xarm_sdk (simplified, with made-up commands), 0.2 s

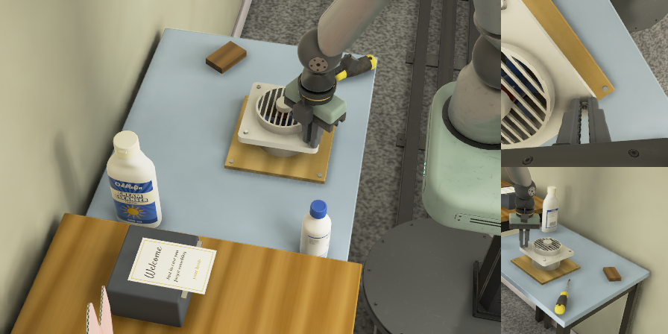R 363 108 826, 0 0 -100, -85 52 0, 8. Camera 278 1111 1932, 13 -63 -77, -98 -20 0
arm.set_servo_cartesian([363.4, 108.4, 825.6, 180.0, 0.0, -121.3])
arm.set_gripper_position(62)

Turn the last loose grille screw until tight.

arm.set_servo_cartesian([363.3, 108.4, 825.7, 180.0, 0.0, -148.0])
arm.set_gripper_position(0)
